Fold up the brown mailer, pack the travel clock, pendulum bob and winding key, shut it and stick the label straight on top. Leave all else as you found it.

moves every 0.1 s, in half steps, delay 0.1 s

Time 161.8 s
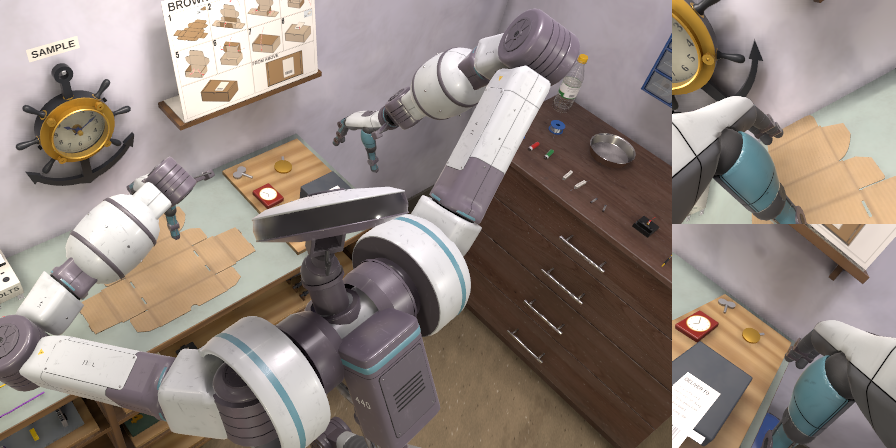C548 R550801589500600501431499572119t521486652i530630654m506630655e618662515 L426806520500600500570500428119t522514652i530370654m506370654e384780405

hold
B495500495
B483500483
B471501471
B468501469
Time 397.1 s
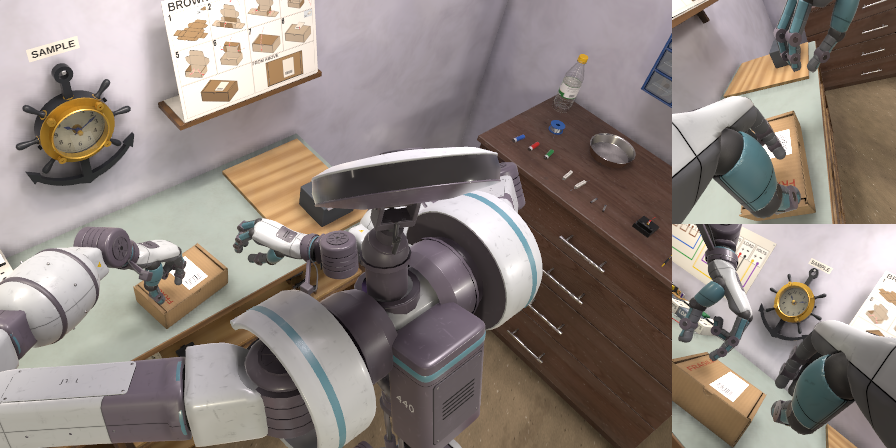C548 R483800493449582527428442540017t521539653i530577654m506576654e631766525 L439812468512599491456497410025t521473653i522410655m509445593e389726347

L496498498502496500500
L496498498502496500500
L497498490502496500500
L499496488504496500500e505508480
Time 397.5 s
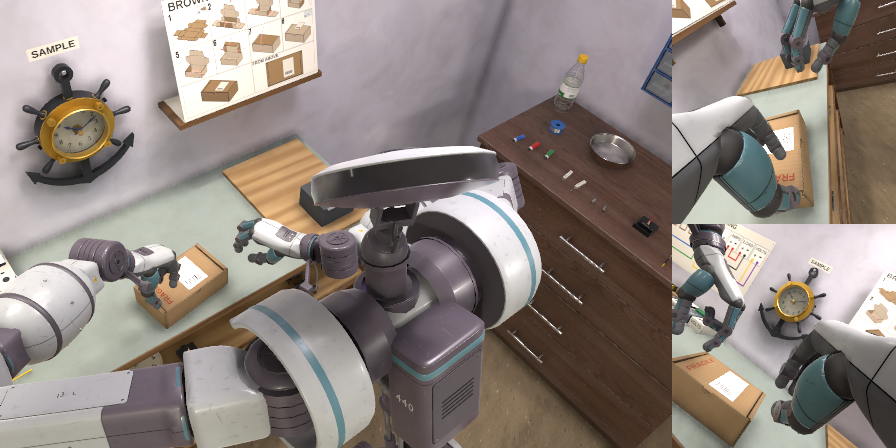C548 R483800494450582527428443540017t521539653i530577654m506576654e631766525 L438810466513599495461500408025t521473653i522411655m509445593e390725340

L501498490e507522478
L501500492502498500500e509532479
L496498494502496500500e510528475
L493496491504494502500e510524473
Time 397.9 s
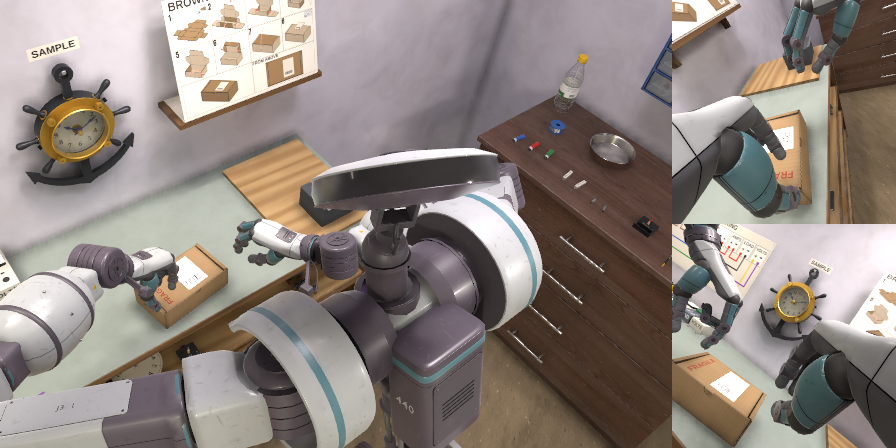C548 R483800493450582528428443540017t521539653i530577654m506576654e631766525 L438810463512599497463502407025t521473653i522411655m509445593e391729336

L497496490e512530473
L506498494504498500500e516548477
L506494498504498500500e520558477
L502498494504498500500e524564475
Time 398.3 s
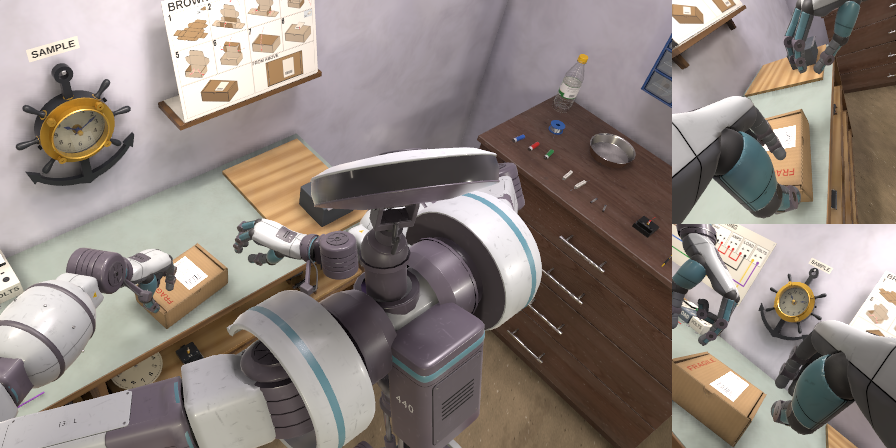C548 R483800493450582528428442540017t521539653i530577654m506576654e631766525 L438808462511599500465504406025t521473653i522411655m509445593e394736330

L495498490502496500500e526562470
L487498485502494502500e528556466
L489498485502494502500e528550472
L497498490504496500500e526546478
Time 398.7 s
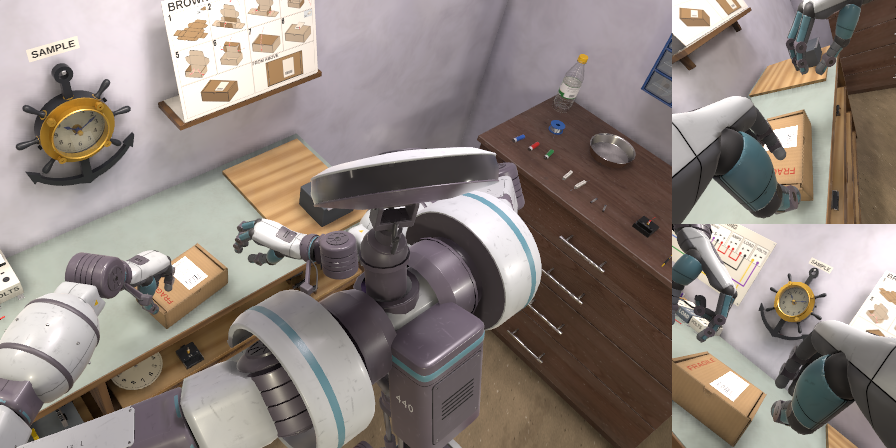C548 R483800493450582527428443540017t521539653i530577654m506576654e631766525 L437808460511599503468506405025t521473653i522411655m509445593e399749324

L500496494504496500500e523542483
L496496494502496502500e523540483
L495496490502496502500e525538482
L495498486504494502500e532542476
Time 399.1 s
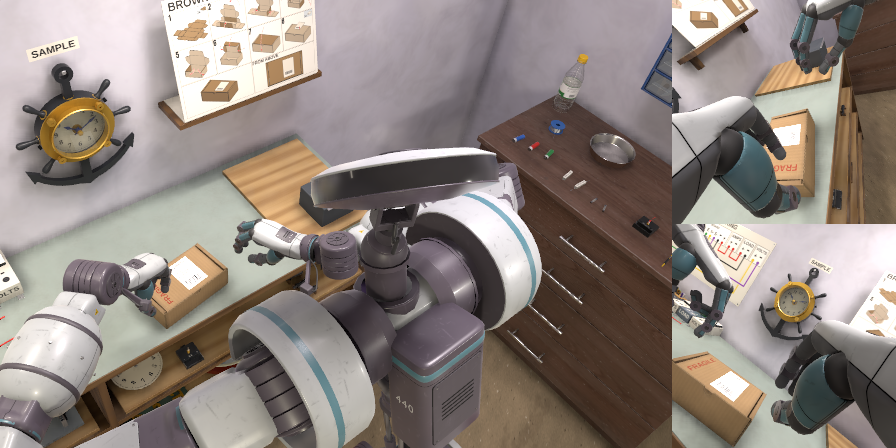C548 R483800493450582527428443540017t521539653i530577654m506576654e631766525 L436807459510599505471508405025t521473653i522411655m509445593e404758320

L491494479506490502500e542552467
L490490475508488503500e551558461
L490490473508488503500e555558459
L490490473508488503500e555552461
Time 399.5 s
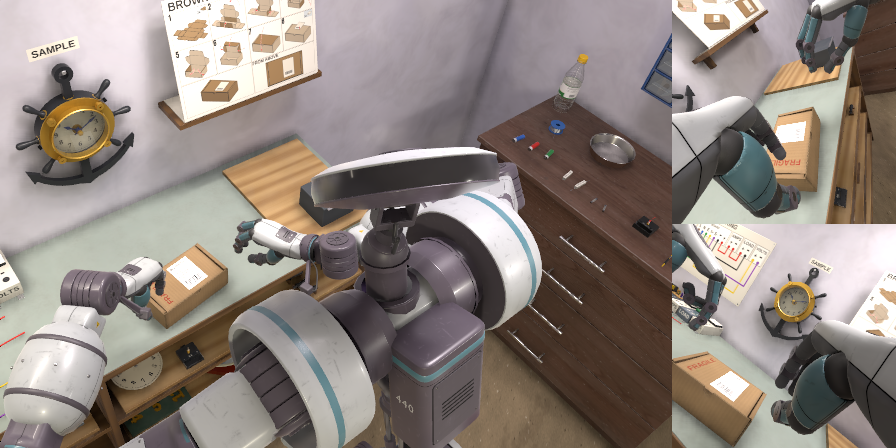C548 R483800493450582527428443540017t521539653i530577654m506576654e631766525 L434805455509599510477512403025t521473653i522411655m509445593e413768313

L492490473508488503500e555546463
L492492473508488503500e554542465
L490488473510486505500e556540466
L486486465512482505500e571546459
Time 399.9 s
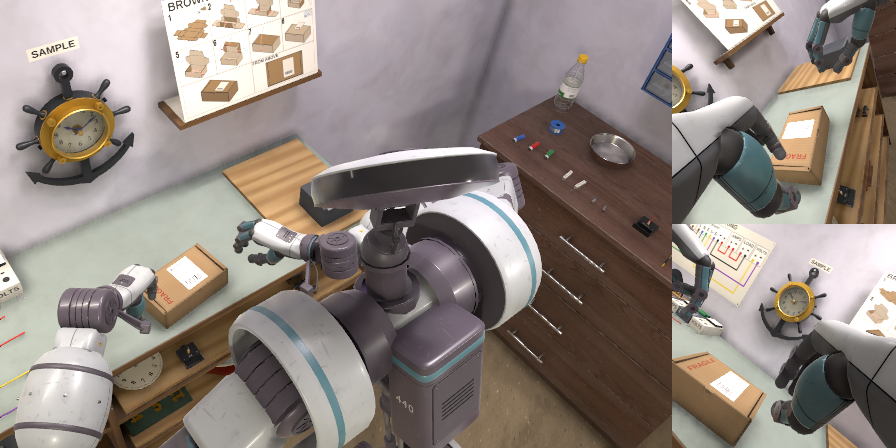C548 R483800493450582527428443540017t521539653i530577654m506576654e631766525 L432803449506598517486518403025t521473653i522411655m509445593e424778305

L487484461514482505500e579546455
L492490473508488503500e552526471
hold
L498500502
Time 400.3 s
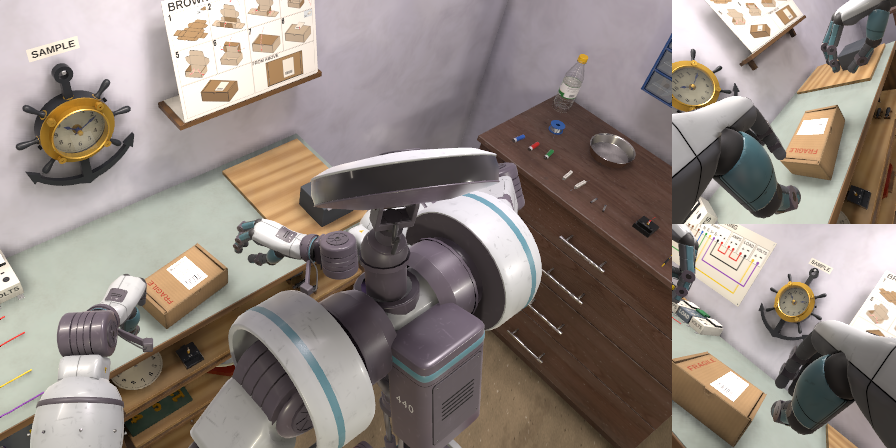C548 R483800493450582527428443540017t521539653i530577654m506576654e631766525 L429800443501597526496526403025t521473653i522411655m509445593e438786296

hold
hold
hold
hold
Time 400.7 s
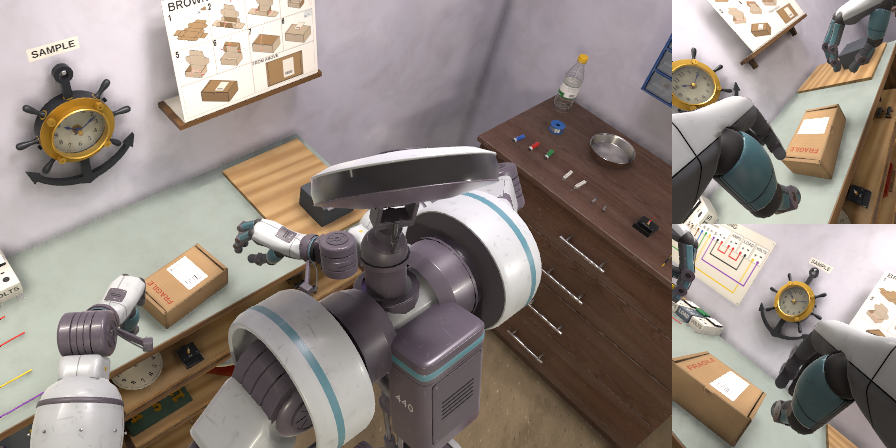C548 R483800493450582527428443540017t521539653i530577654m506576654e631766525 L429800443501597525496525403025t521473653i522411655m509445593e438786297

hold
hold
hold
hold
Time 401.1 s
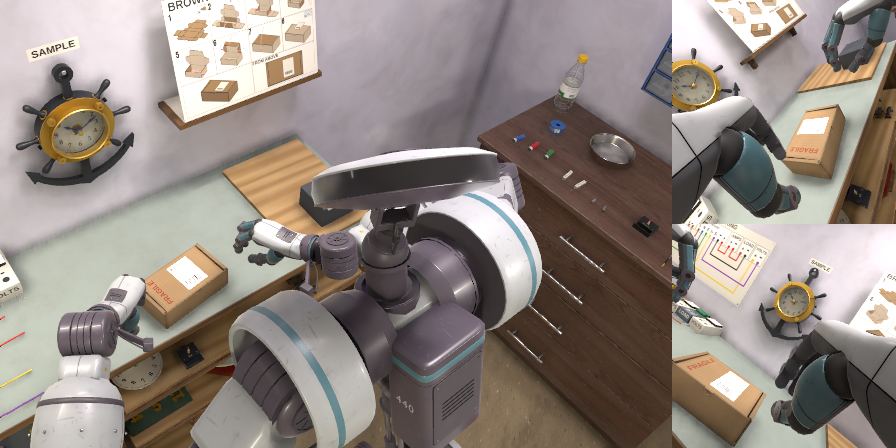C548 R483800493450582528428443540017t521539653i530577654m506576654e631766525 L429800443501597525496525403025t521473653i522411655m509445593e438786297

hold
hold
hold
hold
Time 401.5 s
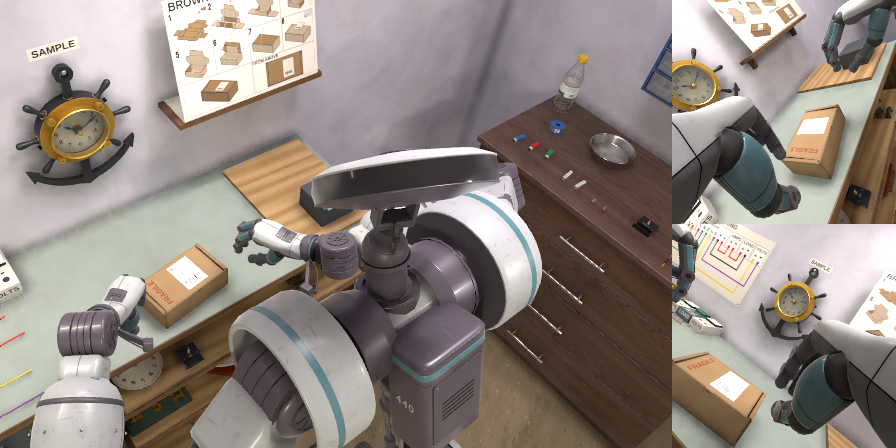C548 R483800493450582528428443540017t521539653i530577654m506576654e631766525 L429800443501597525496525403025t521473653i522411655m509445593e438786297

hold
hold
hold
hold
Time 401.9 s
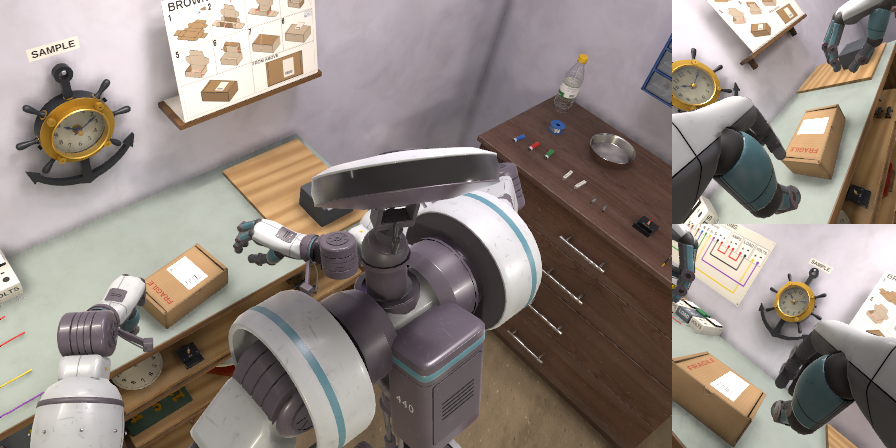C548 R483800493450582528428443540017t521539653i530577654m506576654e631766525 L429800443501597525496525403025t521473653i522411655m509445593e438786297

done
